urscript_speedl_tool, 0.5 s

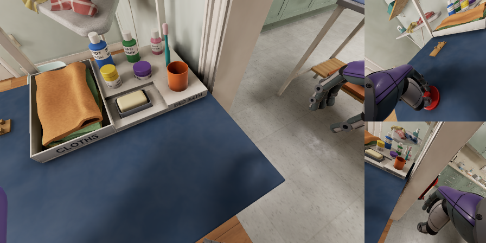R 264 233 173, 0 100 0, -22 0 98, 34, tips 15 22 124, 21 71 126, 4 71 125, -12 72 122. L -620 329 2, 0 100 0, 5 0 -100, 10, tips 15 -32 124, 24 -58 125, 6 -57 125, -10 -40 64. Base. Head 8 56. Camera 355, 0 83 56, 100 0 0

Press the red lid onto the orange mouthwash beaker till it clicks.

speedl(in_tool([0.000, 0.000, 0.000, 0.00, 0.00, 0.00]), a=5) # right
rq_move(165) # right
set_thumb([0.000, 0.000, 0.000]) # right
set_index([0.000, 0.000, 0.000]) # right
set_middle([0.000, 0.000, 0.000]) # right
set_ring([0.000, 0.000, 0.000]) # right
speedl(in_tool([0.001, -0.002, -0.013, 0.00, 0.00, 0.00]), a=5) # left
rq_move(255) # left
set_thumb([0.002, -0.003, -0.001]) # left
set_index([0.000, 0.007, -0.002]) # left
set_middle([0.000, 0.004, -0.001]) # left
set_ring([0.000, 0.000, -0.009]) # left
set_base([0.000, 0.000, 0.000])
set_head([0.00, 0.00])
